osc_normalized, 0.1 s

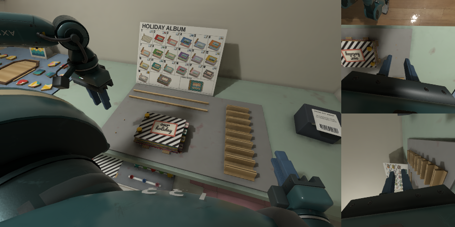R 390 -67 140, 90 41 -13, -7 -16 -98, 18. L 260 437 158, 0 -1 -100, -13 99 -1, 34. Base. Head 36 46. Camera 95 47 481, 57 41 -72, 58 -81 0

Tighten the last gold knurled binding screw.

done
